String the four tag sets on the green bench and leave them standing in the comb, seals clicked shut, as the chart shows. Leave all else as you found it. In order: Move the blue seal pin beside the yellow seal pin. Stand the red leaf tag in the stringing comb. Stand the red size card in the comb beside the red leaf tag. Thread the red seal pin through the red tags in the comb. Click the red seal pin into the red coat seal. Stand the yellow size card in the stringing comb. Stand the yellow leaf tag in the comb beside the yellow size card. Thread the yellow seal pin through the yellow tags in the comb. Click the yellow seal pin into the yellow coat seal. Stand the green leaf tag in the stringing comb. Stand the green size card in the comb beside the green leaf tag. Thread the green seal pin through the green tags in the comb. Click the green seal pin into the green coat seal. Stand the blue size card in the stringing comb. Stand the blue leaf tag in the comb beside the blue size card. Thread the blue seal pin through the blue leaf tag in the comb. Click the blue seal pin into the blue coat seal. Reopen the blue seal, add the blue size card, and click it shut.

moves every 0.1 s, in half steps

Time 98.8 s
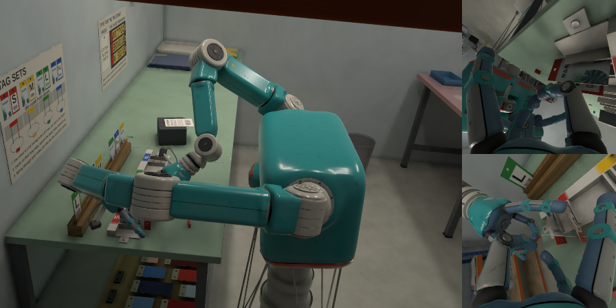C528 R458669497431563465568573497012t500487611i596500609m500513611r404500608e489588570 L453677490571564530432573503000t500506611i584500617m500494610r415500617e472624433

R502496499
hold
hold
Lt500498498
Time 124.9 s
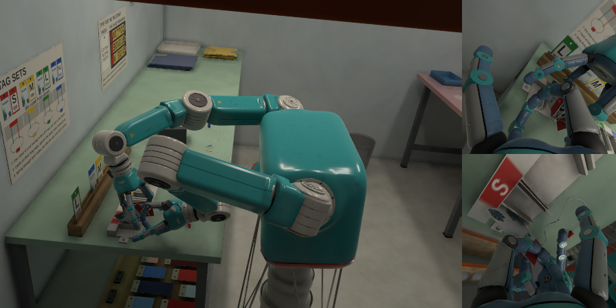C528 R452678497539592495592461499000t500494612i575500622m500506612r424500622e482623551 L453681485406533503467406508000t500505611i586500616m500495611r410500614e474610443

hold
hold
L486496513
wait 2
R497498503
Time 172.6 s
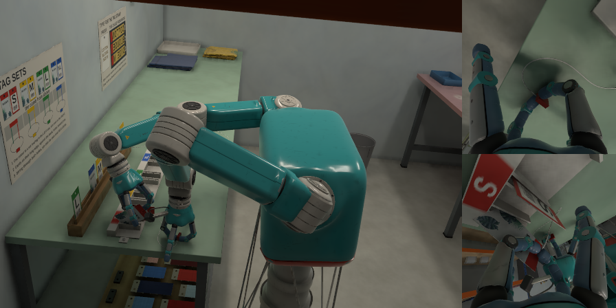C528 R452680497550584479586448499000t500494612i575500622m500506611r425500622e480633557 L478698489500600500403500523003t500509611i588500615m500493611r409500613e481592440

L500474500501498502500r505500504
L496466500502498510500i496500502r506500504
L488464497503498523500i495500503r506500504
L481468495504496535500
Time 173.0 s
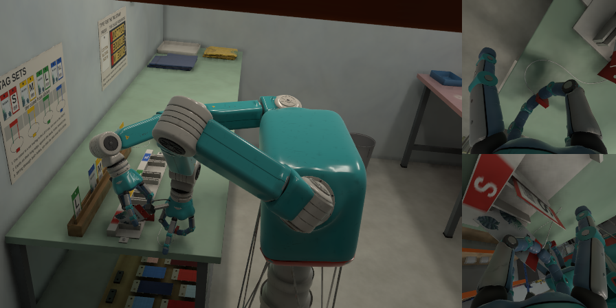C528 R452680497550584479586448499000t500494612i575500622m500506611r425500622e480633557 L476692489491600501403491522003t500509611i583500618m500493611r415500617e484586439

L476474495507494543500i495500503r506500503
L476478495509494546500
L474480494507494547500
L472478495508492549500i499500500r504500502
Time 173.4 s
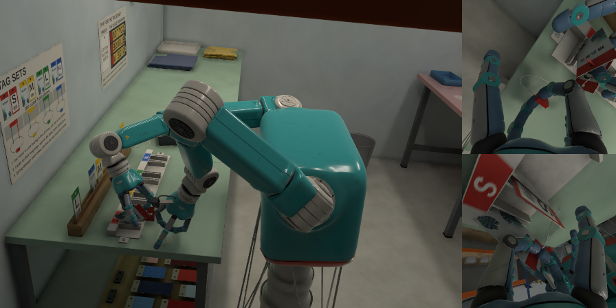C528 R452680497550584479586448499000t500494612i575500622m500506611r425500622e480633557 L470687488458591505411458516003t500509611i579500621m500493611r421500620e489580443

L472476496509492548500
L473474498509494548500
L473474498509494548500i498500501r502500501e472542505
L473482498508494544500e462562497
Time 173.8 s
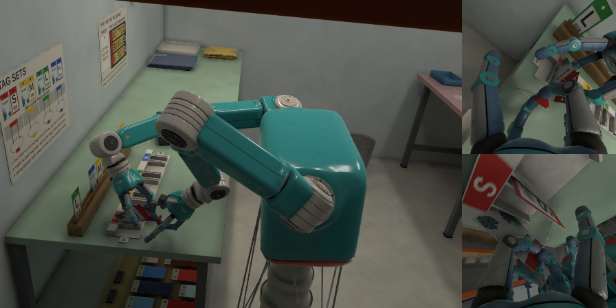C528 R452680497550584479586448499000t500494612i575500622m500506611r425500622e480633557 L463682487428569507431428508002t500509611i578500621m500493611r423500621e484586445

L472488496506492541500e467562510
L473496498505492537500e476552530
L475500502501494534500e483546542
L477504501500494530500e485542541
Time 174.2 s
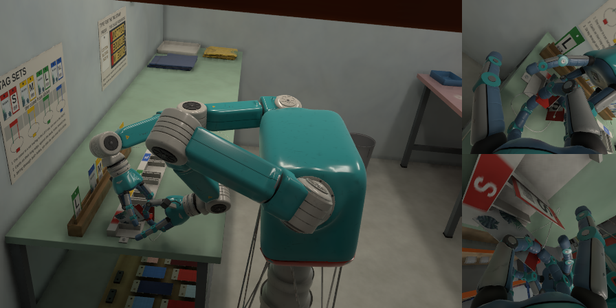C528 R452680497550584479586448499000t500494612i575500622m500506611r425500622e480633557 L455681487410544504456410502002t500509611i576500622m500493611r424500622e479597449

L478506500500494526500e489540535
L482506499500496520500e493530525
L488504498499498513500
hold
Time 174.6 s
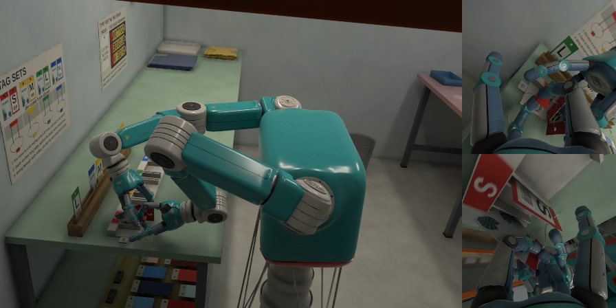C528 R452680497550584479586448499000t500494612i575500622m500506611r425500622e479633557 L451682486405532502468405502002t500509611i576500622m500493611r424500622e477604455

hold
L501496502
hold
hold
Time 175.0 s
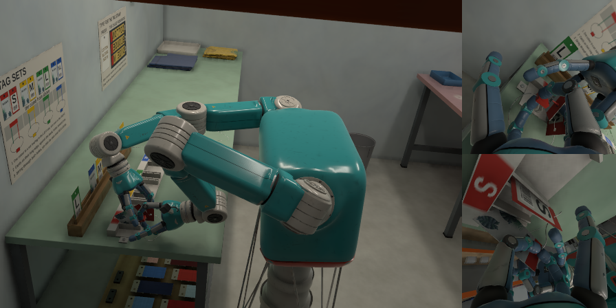C528 R452680497550584479586448499000t500494612i575500622m500506611r425500622e479633557 L451682487405532502468405502002t500509611i576500622m500493611r424500622e477604455

hold
hold
hold
hold
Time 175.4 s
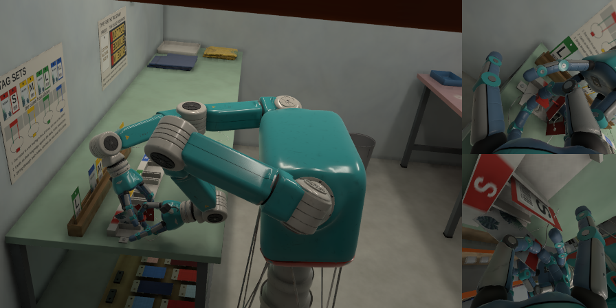C528 R452680497550584479586448499000t500494612i575500622m500506611r425500622e479633557 L451682487405532502468405502002t500509611i576500622m500493611r424500622e477604455

hold
hold
hold
hold
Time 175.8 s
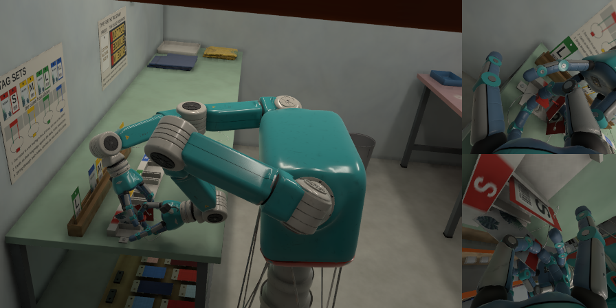C528 R452680497550584479586448499000t500494612i575500622m500506611r425500622e479633557 L451682487405532502468405502002t500509611i576500622m500493611r424500622e477604455

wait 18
L499498498502498504500
Rt500511491i503500498m500486488r497500499 L497498499503496507500t500491493i502500499m500513489r498500499
Rt500516486m500479480r496500499 L497496499502498510500t500486488m500520481
Rt500517484i502500499m500477477r498500500 L498496501502498510500t500484486i501500499m500523478r499500499
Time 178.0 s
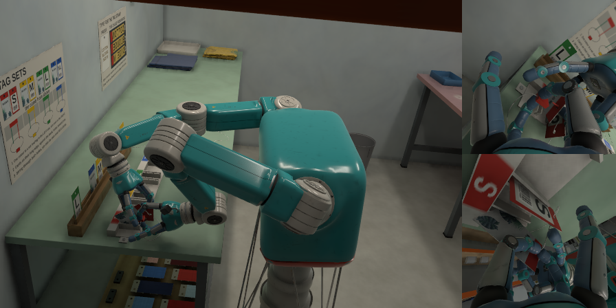C528 R452680497550584479586448499000t500494611i576500622m500506610r424500621e479633557 L451682486404528501472404500002t500508611i576500622m500493611r423500621e477606456

Ri499500500m500477477r501500500 Lm500523477r501500500
Rr502500501 Li499500500
Rr502500501 Lr501500501
Li499500501
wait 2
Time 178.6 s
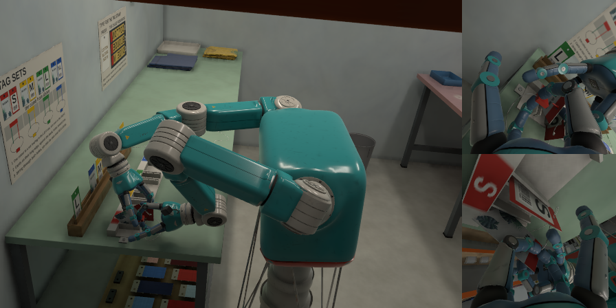C528 R452680497550584479586448499000t500495611i576500621m500505610r424500622e479633557 L450682487403525500475403499002t500508611i576500622m500492611r424500622e476607457

hold
R502498499 L498492501500498500500
R501498497 L496488502500496500500
L496490502
L499496503
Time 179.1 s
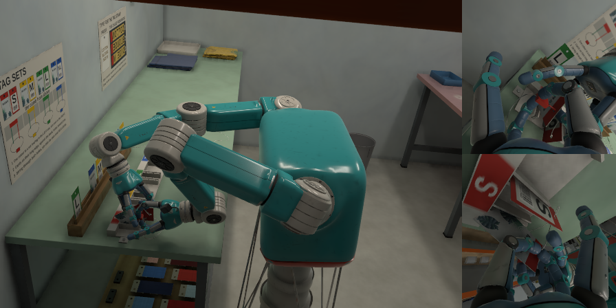C528 R452680497550584479586448499000t500495611i576500621m500505610r424500622e480633556 L449680487403525499475403499002t500508611i576500622m500492611r424500622e477606456

L502498504
L502498506
L502496506
L502498506
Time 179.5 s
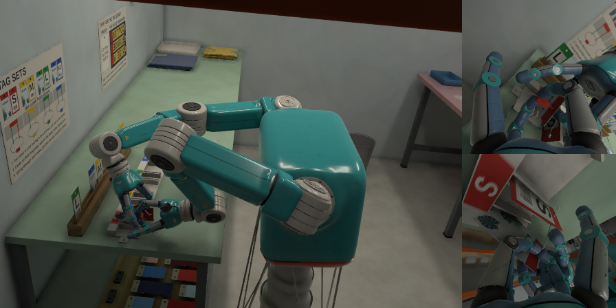C528 R452680497550584479586448499000t500495611i576500621m500505610r424500622e480633556 L449680488403525499475403498002t500508611i576500622m500492611r424500622e477606457

L500498506
L500498506
L502496506
L503496507
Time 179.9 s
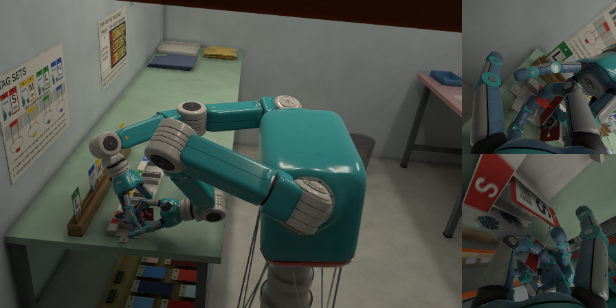C528 R452680497550584479586448499000t500495611i576500621m500505610r424500622e480633556 L449680489403525498475403499002t500508611i576500622m500492611r424500622e477607458

hold
hold
hold
R503496497 L502498506
R502496495 L501496508
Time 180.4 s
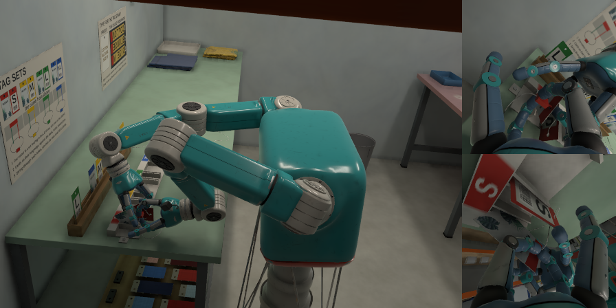C528 R452680497550584479586448499000t500495611i576500621m500505609r424500622e480633556 L449681489403525498475403499002t500508611i576500622m500492611r424500622e477607458

R504498494 L501496508
R504498494 L501496508
hold
hold
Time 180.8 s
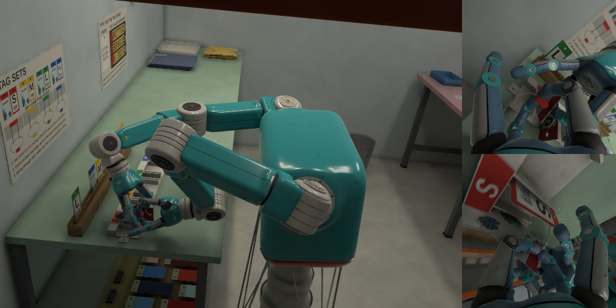C528 R452680497550584479586448499000t500495611i576500621m500505609r424500622e480633556 L449681490403525498475403499002t500508611i576500622m500492611r424500622e477607458

hold
L504496509
R505496491 L503496512
L501496513
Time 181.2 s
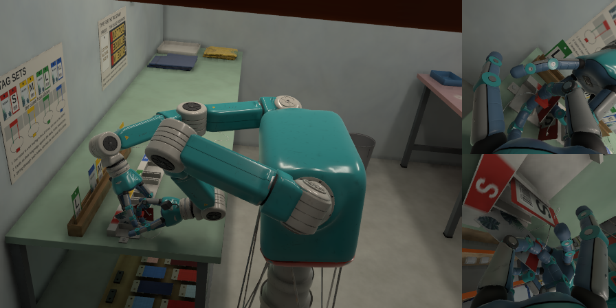C528 R452680497550584480586448498000t500495611i576500621m500505609r424500622e480633556 L449681490403525498475403499002t500508611i576500622m500492611r424500622e477607459

L502496514
R504498490
hold
hold
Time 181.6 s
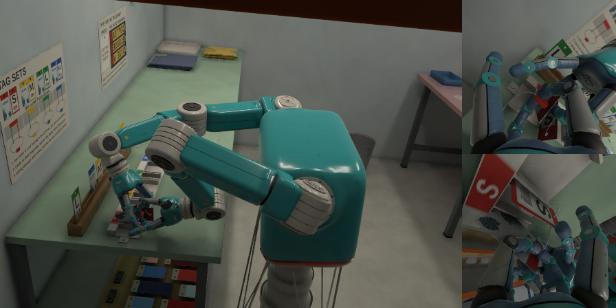C528 R452680497550584480586448498000t500495611i576500621m500505609r424500622e480633556 L449681491403525498475403499002t500508611i576500622m500492611r424500622e477607459

hold
R505496491 L503494507
L504494505
R506498493 L503494501e502496504
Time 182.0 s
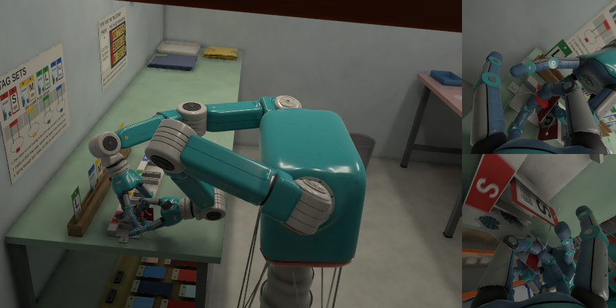C528 R452680497550584479586448498000t500495611i576500621m500505609r424500622e480633556 L449681490403525498475403499002t500508611i576500622m500492611r424500622e477607459

L503494501e502496506
R505498496
hold
L502496504
hold
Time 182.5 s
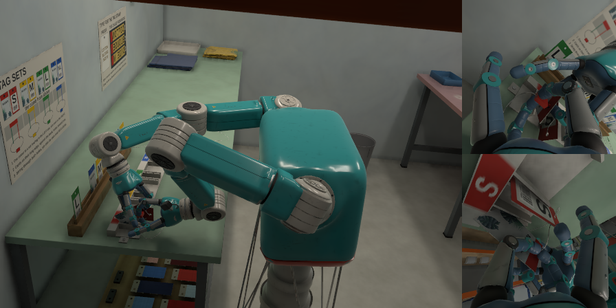C528 R452680497550584479586448499000t500495611i576500621m500505609r424500622e480633556 L449681490403525498475403499002t500508611i576500622m500492611r424500622e477607459

hold
L500496506
R504496494 L502496510
R503496492 L501496513
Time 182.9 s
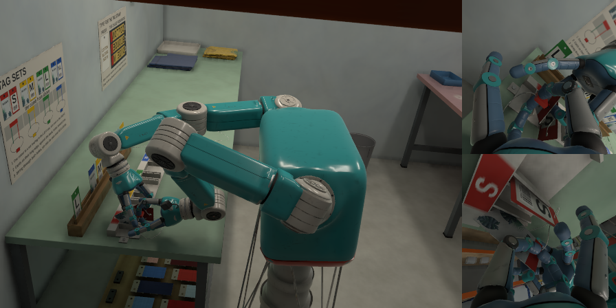C528 R452680497550584480586448498000t500495611i576500621m500505609r424500622e480633556 L449681490403525498475403499002t500508611i576500622m500492611r424500622e477607459

L502496514
R504498490 L502496514
R506498489 L503496516
hold
